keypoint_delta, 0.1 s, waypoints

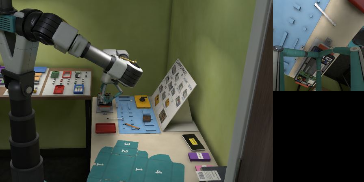R -126 843 1742, 0 100 0, -99 0 -13, 0, tips 0 -4 168, 5 3 167, -5 3 167. Base. Camera 1677, 2 39 92, 100 -4 0

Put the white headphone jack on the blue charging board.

R500500500500500500500500500t500508495i491495495m509494494 B500500500
